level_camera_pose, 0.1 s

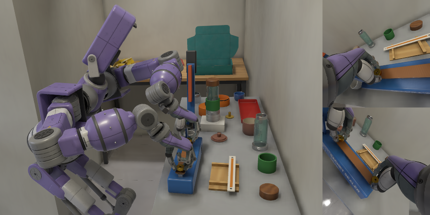R 25 584 953, -1 100 0, 99 1 15, 19, tips 16 30 124, 24 64 125, 6 63 125, -10 40 61. L 68 584 1149, 0 100 0, -97 0 -23, 19, tips 15 -30 124, 24 -63 125, 6 -64 125, -10 -40 61. Base. Camera 682, -2 37 93, 100 6 0
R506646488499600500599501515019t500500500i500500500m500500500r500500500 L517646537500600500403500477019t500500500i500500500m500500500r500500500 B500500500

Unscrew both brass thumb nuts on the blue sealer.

R506646488500600500583500556004t501513496i499493498m500494498r500500499 L517646537500600500422500438004t502485496i499506498m500507497r500499497
